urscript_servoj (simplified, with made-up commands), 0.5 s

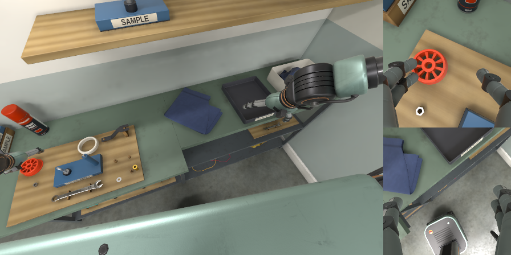R joints -20 126 141 -117 47 14, 418 -339 1127, 39 -12 -91, -43 -90 -7, 126, tips 0 -75 146, 12 74 147, -12 74 147. L joints -7 57 79 38 -47 123, 488 658 923, 47 33 -82, 55 -84 -2, 86, tips 0 52 146, 12 -51 147, -12 -51 147. Torso joints 827. Base. Camera 121 -11 1574, 52 -9 -85, -17 -99 0
right: servoj([-0.3513, 2.1997, 2.4686, -2.0424, 0.8170, 0.2511])
right: rq_move(0)
right: set_thumb([0.000, -0.075, 0.146])
right: set_index([0.012, 0.074, 0.147])
right: set_middle([-0.012, 0.074, 0.147])
left: servoj([-0.1143, 0.9918, 1.3814, 0.6693, -0.8235, 2.1515])
left: rq_move(81)
left: set_thumb([0.000, 0.052, 0.146])
left: set_index([0.012, -0.051, 0.147])
left: set_middle([-0.012, -0.051, 0.147])
set_torso([0.827])
set_base([0.000, 0.000, 0.0000])

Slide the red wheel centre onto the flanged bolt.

right: servoj([-0.3490, 2.1943, 2.4703, -2.0431, 0.8216, 0.2486])
left: servoj([0.0517, 0.9236, 1.1964, 0.6589, -1.0059, 2.2252])
left: rq_move(80)
set_base([0.000, 0.000, -0.0001])
